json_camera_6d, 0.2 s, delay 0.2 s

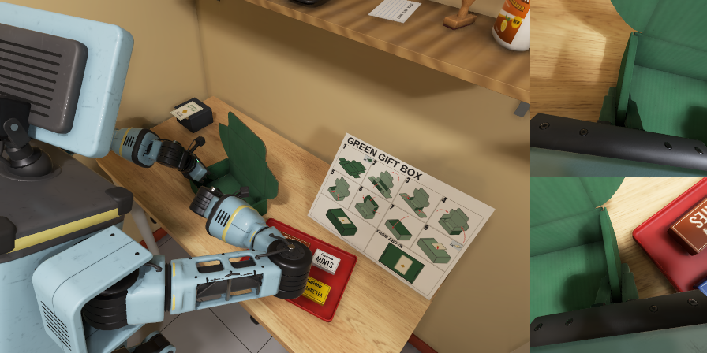R -57 132 1081, 49 30 82, 58 59 -56, 9. L -188 -5 1212, 49 30 82, 58 60 -56, 9. Base. Camera 902, 0 -69 -72
{"right": {"position": [-0.057, 0.132, 1.081], "rotation": [0.651, -0.751, -0.114, 0.582, 0.590, -0.560], "gripper": 0.009}, "left": {"position": [-0.188, -0.005, 1.212], "rotation": [0.654, -0.746, -0.122, 0.576, 0.596, -0.560], "gripper": 0.009}, "base": [0.000, 0.000, 0.000]}

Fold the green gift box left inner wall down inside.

{"right": {"position": [-0.053, 0.131, 1.080], "rotation": [0.639, -0.759, -0.127, 0.585, 0.586, -0.561], "gripper": 0.008}, "left": {"position": [-0.187, -0.010, 1.214], "rotation": [0.646, -0.751, -0.137, 0.580, 0.599, -0.552], "gripper": 0.007}, "base": [0.000, 0.000, 0.001]}
